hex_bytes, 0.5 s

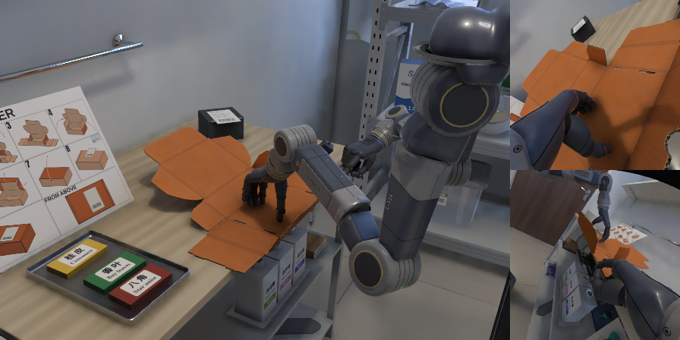R 288 639 1279, -34 91 -24, -74 -41 -53, 0, tips 33 78 94, 29 109 121, 5 40 64, -10 38 59, -22 37 55. L 48 594 1041, 0 100 -1, 49 -1 -87, 73, tips 15 -3 124, 21 -91 125, 4 -89 125, -12 -92 122, -28 -93 108. Base. Camera 1372, 1 43 90, 100 -2 0

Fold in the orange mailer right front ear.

7EE8028028088107EFFFF8008008007F37F78038008008008008008008008008007F97F18008008008003848008008008008008008077DC7F7800800800800800800800800800
